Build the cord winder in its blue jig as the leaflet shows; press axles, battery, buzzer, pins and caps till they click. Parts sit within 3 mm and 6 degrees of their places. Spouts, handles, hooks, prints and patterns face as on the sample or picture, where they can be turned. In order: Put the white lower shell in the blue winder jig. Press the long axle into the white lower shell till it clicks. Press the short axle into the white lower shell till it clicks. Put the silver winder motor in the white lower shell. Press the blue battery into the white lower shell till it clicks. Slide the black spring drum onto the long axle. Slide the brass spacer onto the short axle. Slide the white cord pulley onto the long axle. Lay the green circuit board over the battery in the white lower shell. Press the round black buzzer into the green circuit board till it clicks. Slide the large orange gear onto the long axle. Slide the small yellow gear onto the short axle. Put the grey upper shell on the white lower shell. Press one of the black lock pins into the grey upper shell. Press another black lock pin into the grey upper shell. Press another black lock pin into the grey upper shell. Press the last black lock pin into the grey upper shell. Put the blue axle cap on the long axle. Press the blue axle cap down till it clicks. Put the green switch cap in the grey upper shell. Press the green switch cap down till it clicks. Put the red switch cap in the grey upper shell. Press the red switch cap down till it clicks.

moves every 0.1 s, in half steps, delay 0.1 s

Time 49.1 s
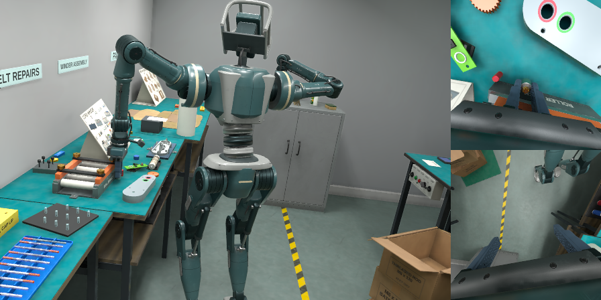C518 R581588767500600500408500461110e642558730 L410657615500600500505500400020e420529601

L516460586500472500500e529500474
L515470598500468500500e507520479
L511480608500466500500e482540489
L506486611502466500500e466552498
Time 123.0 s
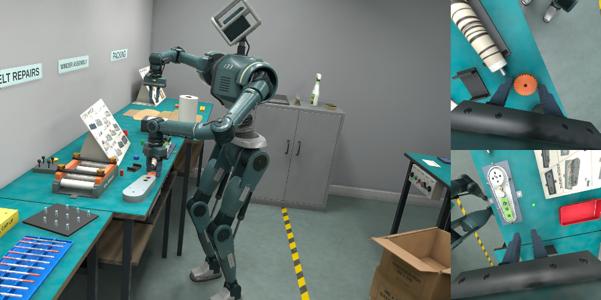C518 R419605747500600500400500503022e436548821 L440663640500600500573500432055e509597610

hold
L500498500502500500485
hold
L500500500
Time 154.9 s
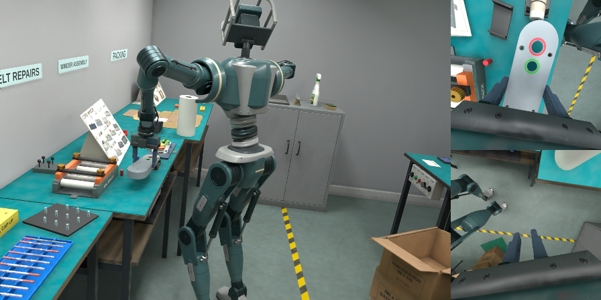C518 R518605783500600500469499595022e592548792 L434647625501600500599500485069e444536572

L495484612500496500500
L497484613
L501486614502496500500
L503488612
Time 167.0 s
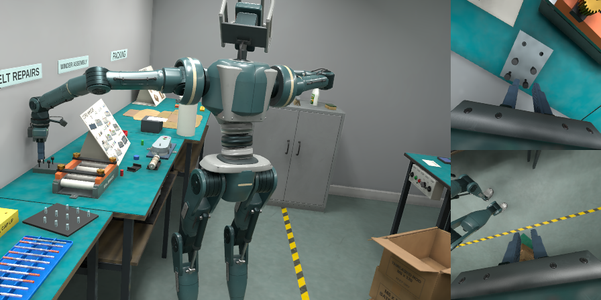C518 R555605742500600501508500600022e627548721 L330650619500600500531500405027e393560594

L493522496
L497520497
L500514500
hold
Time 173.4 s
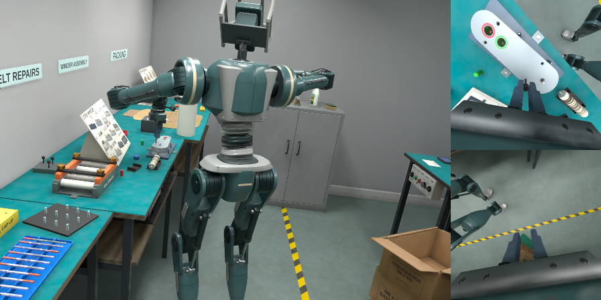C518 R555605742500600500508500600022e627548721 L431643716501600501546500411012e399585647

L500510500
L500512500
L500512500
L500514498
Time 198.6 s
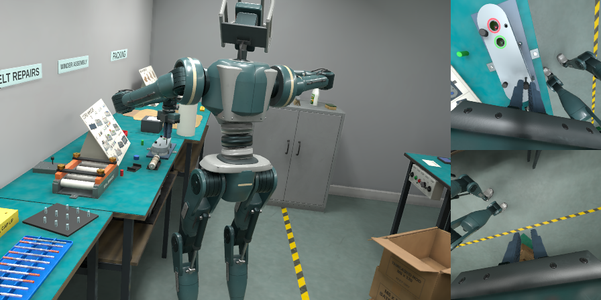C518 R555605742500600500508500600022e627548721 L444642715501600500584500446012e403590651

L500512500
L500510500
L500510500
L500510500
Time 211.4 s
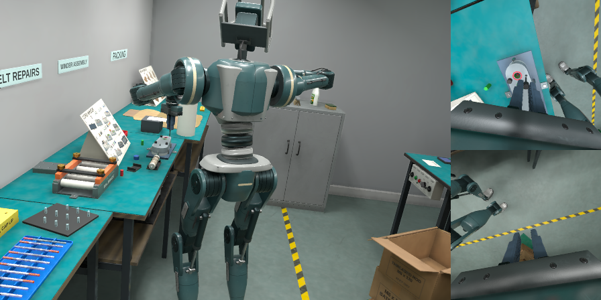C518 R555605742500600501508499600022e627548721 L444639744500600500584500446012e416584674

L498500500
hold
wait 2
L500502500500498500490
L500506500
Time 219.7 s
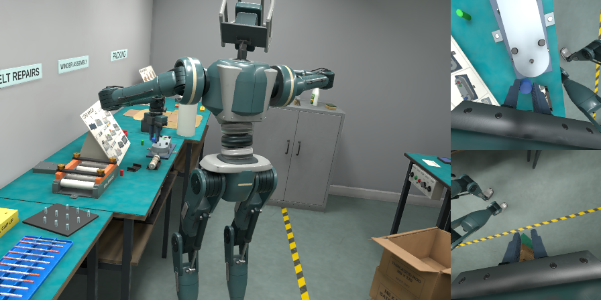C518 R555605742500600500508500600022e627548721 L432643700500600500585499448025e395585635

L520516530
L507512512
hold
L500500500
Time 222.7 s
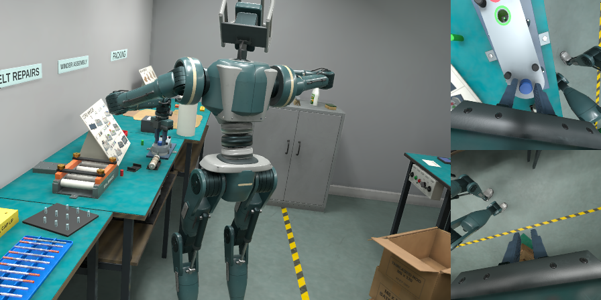C518 R555605742500600501508499600022e627548721 L437648708500600501584500446034e399589642

L500478500
L500486502
L500494502
L500500500
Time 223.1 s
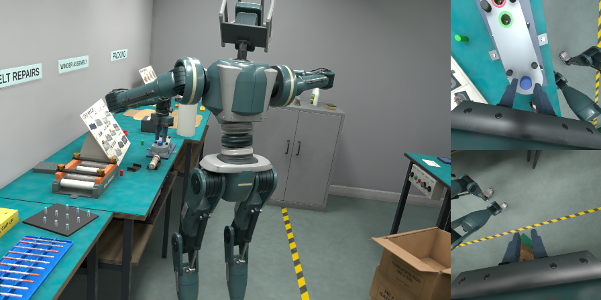C518 R555605742500600501508500600022e627548721 L437645708500600501585500447034e398588642

L500500500500500500474
hold
hold
hold
hold
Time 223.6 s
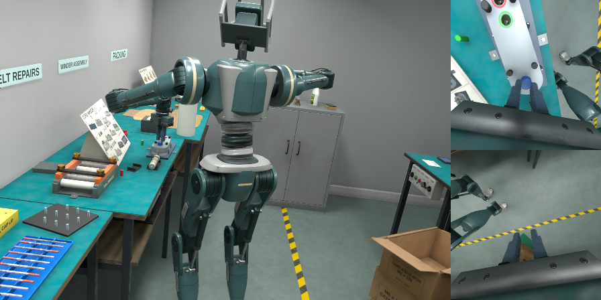C518 R555605742500600500508500600022e627548721 L437645708500600501584500447014e398588642

hold
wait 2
L500502500
L500508500
L500512500
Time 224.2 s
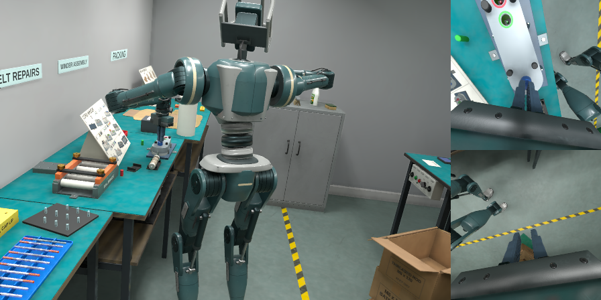C518 R555605742500600500508500600022e627548721 L437645708500600501585500447006e398588642

L500512500
L500514500
L500518498
L500524498
L499528498
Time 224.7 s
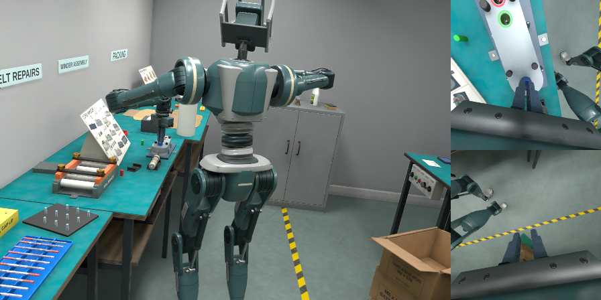C518 R555605742500600501508499600022e627548721 L437646708500600501584501446006e399588642

L499532498
L499536498
L499540498
L499546496
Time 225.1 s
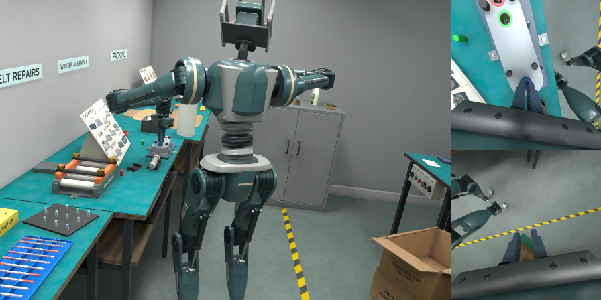C518 R556605742500600501508499600022e627548721 L437646708500600501584501446006e399589642

L499548496
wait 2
L500524498
L500504500500500500500
L500500500
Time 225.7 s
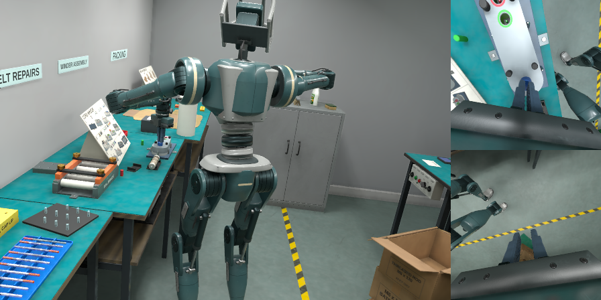C518 R556605742500600501508499600022e627548721 L437646708500600501584501446006e399589642

L500498502
L494488507500502500500
L483478518498504500522
L464480538498506500500
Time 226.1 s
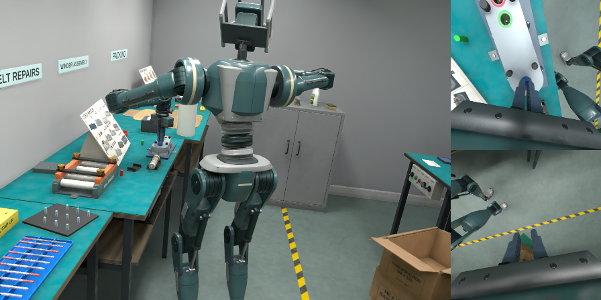C518 R555605742500600501508499600022e627548721 L437645708500600501584501446006e398588643

L447486555498508500500
L433492570500510500500
L428500577500512500500
L431516580502512500500
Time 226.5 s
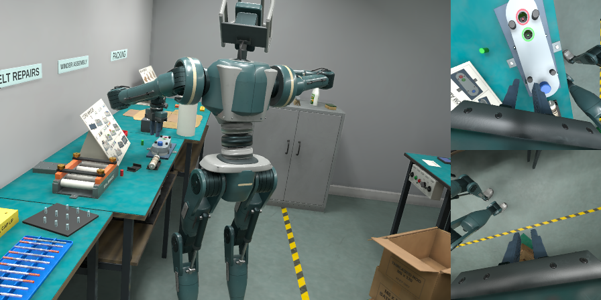C518 R555605742500600501508499600022e627548721 L426642719500600500581500441028e399585648

L437530579502512500500
L446544575502512500500
L457550566500510500500
L473548543
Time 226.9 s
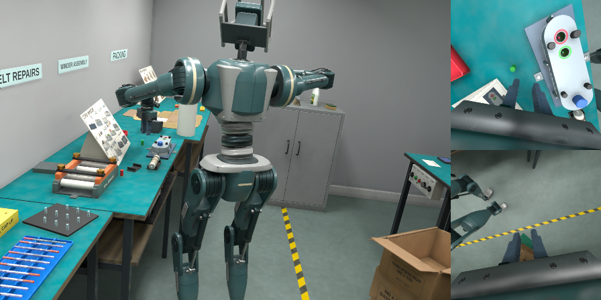C518 R555605742500600501508499600022e627548721 L413647735501600500576499434028e405585661

L486540521501504502500
L494524507
hold
hold
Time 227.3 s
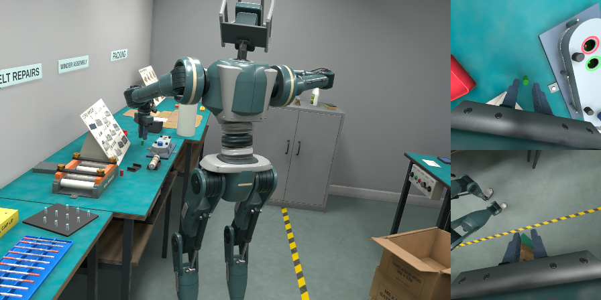C518 R555605742500600501508499600022e627548721 L409655741500600500573500432028e411586667

hold
hold
hold
L500502500
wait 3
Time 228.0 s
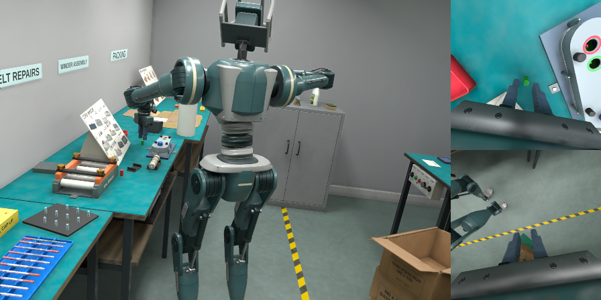C518 R555605742500600500508500600022e627548721 L409655741500600500573500432028e411586667

L500510498500500498500
L500518498
L500522500
L500518502
L500512500
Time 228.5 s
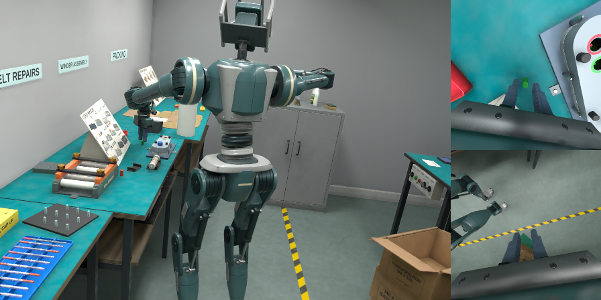C518 R555605742500600500508500600022e627548721 L409658741501600500573499432028e412588667

hold
hold
L500500500500500500481
hold
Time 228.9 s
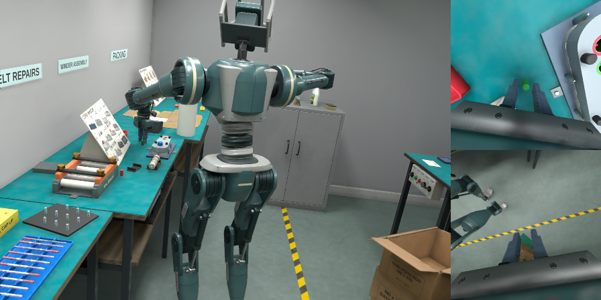C518 R555605742500600501508500600022e627548721 L409660741501600500573500432028e412588668

hold
hold
hold
hold
L502482500500500500496
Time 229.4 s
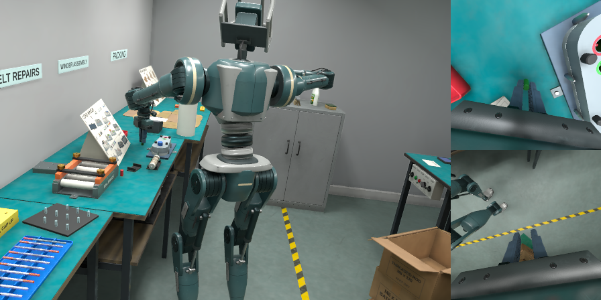C518 R555605742500600500508500600022e627548721 L409660741501600500573500432012e412588668

L508460500
L523440497500502502500
L543430494500504500500
L562428491500506500500
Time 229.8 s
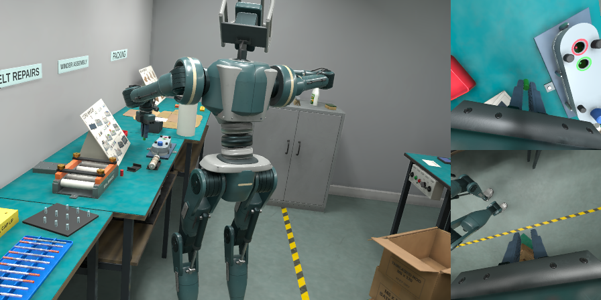C518 R555605742500600500508500600022e627548721 L412651741500600501573500431012e410586666

L577432490498506500500
L589456491498508500500
L591484491
L574508491500504500500
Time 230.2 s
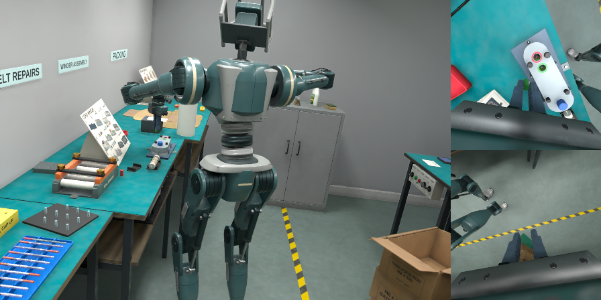C518 R555605742500600500508500600022e627548721 L429639739500600500569500428012e408583666

L551520494500504500500
L525532498
L508536500
L500524500
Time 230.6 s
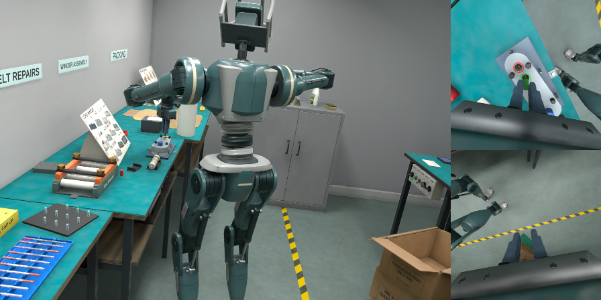C518 R555605742500600500508500600022e627548721 L438644738500600500568500426012e411585667

hold
hold
L500500500500500500490
L500504502
L500508502
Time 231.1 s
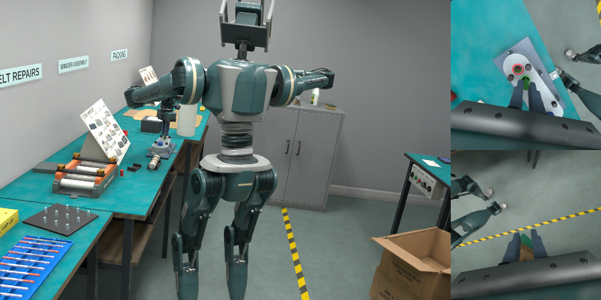C518 R555605742500600501508500600022e627548721 L438646738500600500568500426012e411587667

L500512500
L500512500
L498512500
L500510500
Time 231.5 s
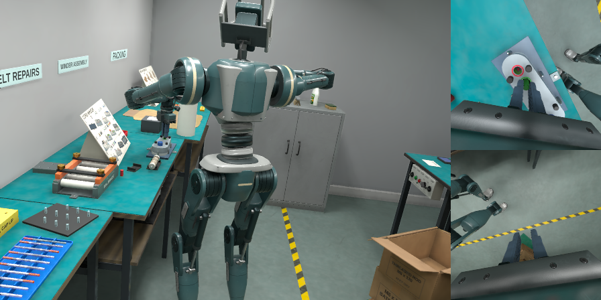C518 R555605742500600501508500600022e627548721 L438648738500600500568500426012e412587667

L500510500500500498500
L500510500
L500510500
L500510500
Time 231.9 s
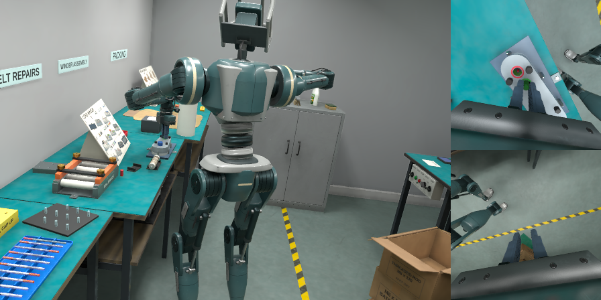C518 R555605742500600500508500600022e627548721 L438650738501600500568500426012e412588667

L500512500
L500516498
hold
L500516498
hold
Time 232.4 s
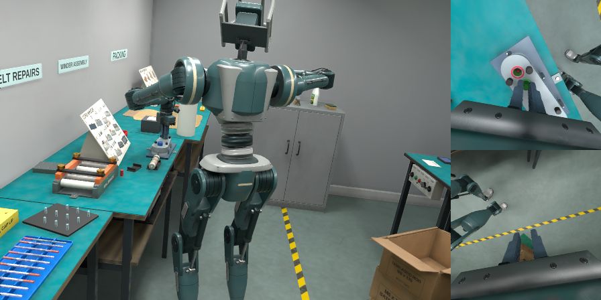C518 R555605742500600501508499600022e627548721 L438650738501600501568500426012e412588667

hold
L500508498
L500502500500500500510
L500500500
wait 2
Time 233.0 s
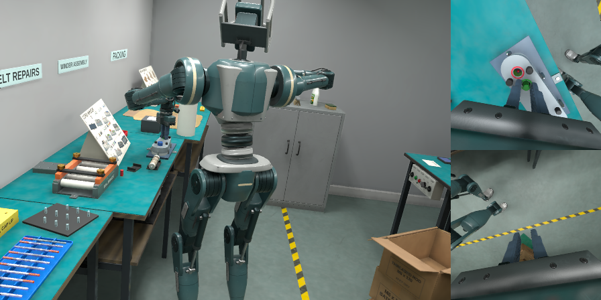C518 R555605742500600500508500600022e627548721 L438651738501600501568500426022e412589667

L500498500
L500492500
L500486500
L500482500
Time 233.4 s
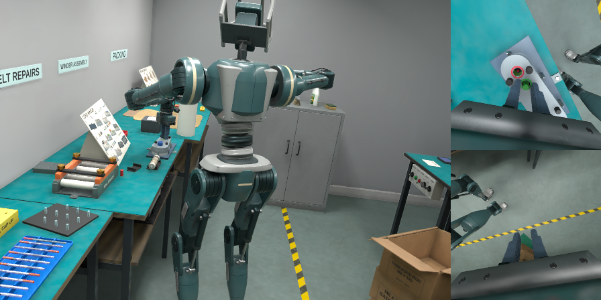C518 R555605742500600501508500600022e627548721 L438650738501600501568500426022e412588667

L500482500
L500488500
hold
hold
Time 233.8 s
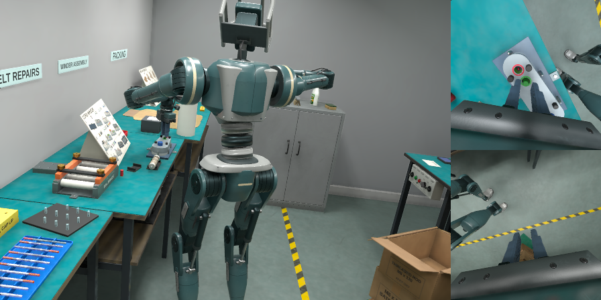C518 R555605742500600501508500600022e627548721 L438646738501600501568500426022e411587667

L500500500500500500478
hold
hold
hold
hold
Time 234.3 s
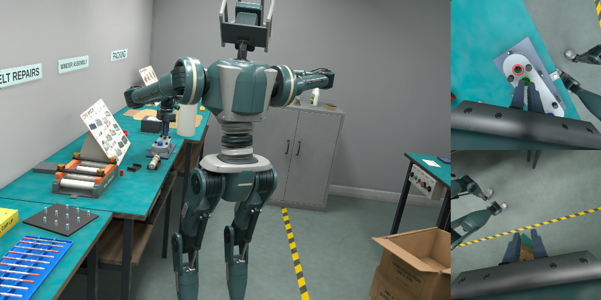C518 R555605742500600500508500600022e627548721 L438646738501600501568500426004e411587667

hold
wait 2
L500502500
L500506500
L500510500
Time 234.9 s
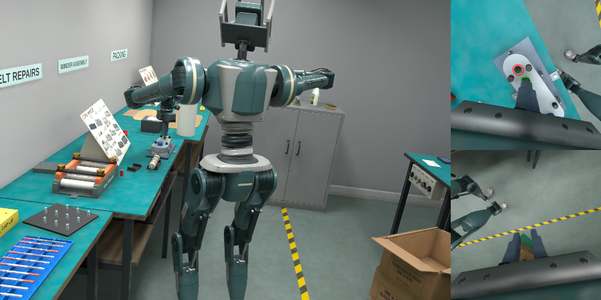C518 R555605742500600500508500600022e627548721 L438647738501600501568500426000e411587667

L500512500
L500512500
L498514500
L499520498
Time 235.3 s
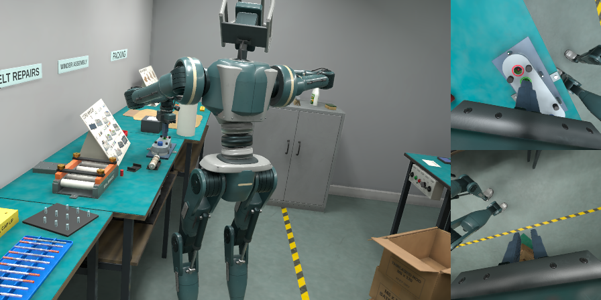C518 R555605742500600501508499600022e627548721 L438648738501600501568500426000e412587667

L499524498
L499528498
L499532498
L499536496
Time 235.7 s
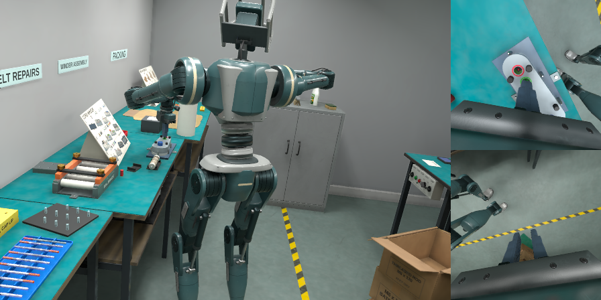C518 R556605742500600501508499600022e627548721 L438648738501600502568501426000e412587667

L499540496
L499544496
L499548496
L499548496
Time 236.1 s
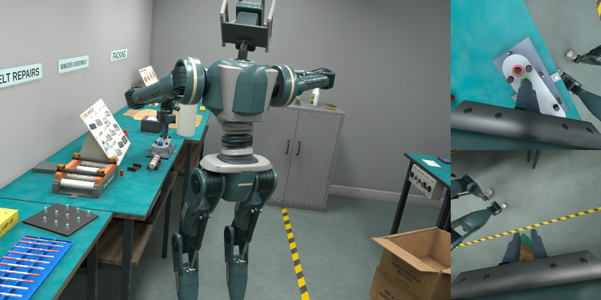C518 R556605741500600501508499600022e627548721 L438648738500600502568501426000e412588667

hold
hold
L499526496498500500500
L499506498500500500500
L500500500
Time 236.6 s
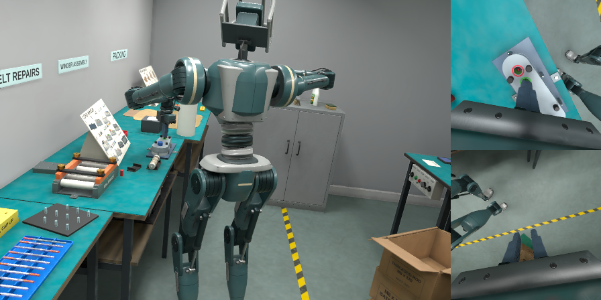C518 R556605742500600501508499600022e627548721 L438648738500600502568501426000e412588667

L500498500
L500482498498500500500
L498466493496500499521
L492460473498504500500
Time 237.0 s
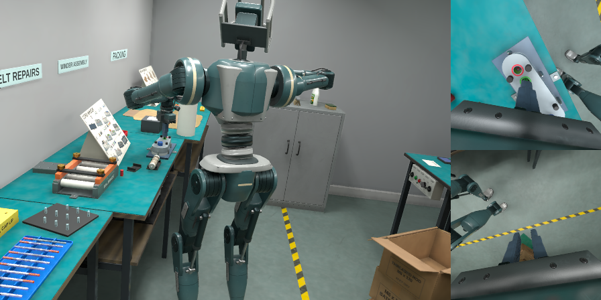C518 R555605742500600500508500600022e627548721 L438647738500600501568501426000e411587667

L487468445500506500500
L477478418500510500500
L472486403498512500500
L472492394498512500500
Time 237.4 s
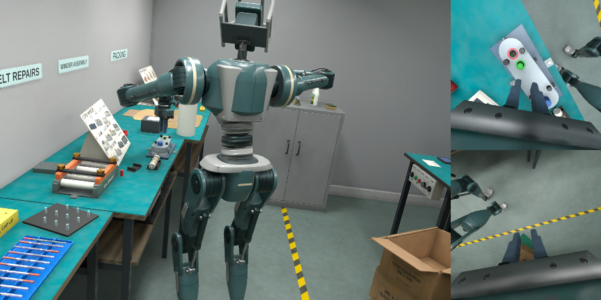C518 R555605742500600500508500600022e627548721 L435639728500600501564500423021e404584658

L473496392500512500500
L471500392500512500500
L471500392498512500500
L471502392498512500500
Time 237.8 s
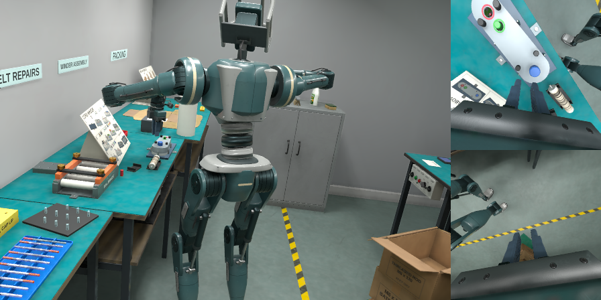C518 R555605742500600500508500600022e627548721 L429638705500600501557501418021e394581638

L471502392498514500500
L471502394498514500500
L472504394500512500500
L473506392500512500500
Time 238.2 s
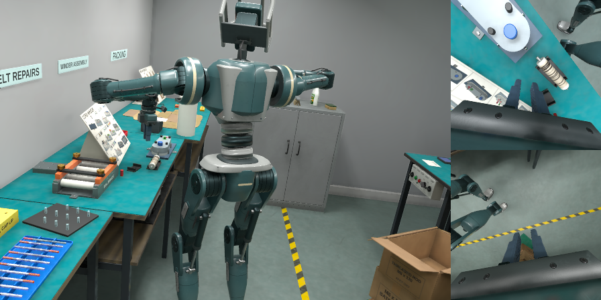C518 R555605742500600500508500600022e627548721 L423638682500600500549500413021e390573615

L471506392498512500500
L471506394498512500500
L472508394500512500500
L472512394500512500500
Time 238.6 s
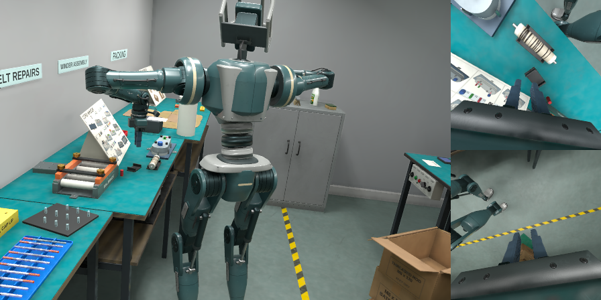C518 R555605742500600500508500600022e627548721 L417640659500600500541500409021e394558593

L470514396500512500500
L472522403498512500500e541438450
L478530414498510500500e530456468
L485534443500506500500
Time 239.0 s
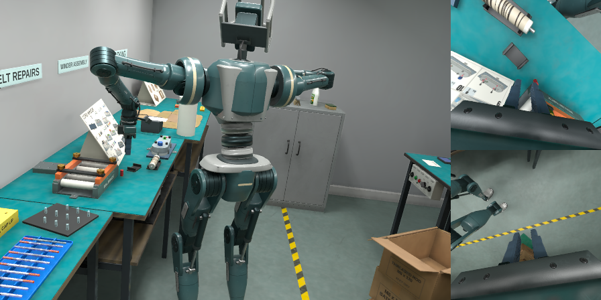C518 R555605742500600500508500600022e627548721 L412643637500600500533500405021e403541579

L491534469
L497522489
hold
hold
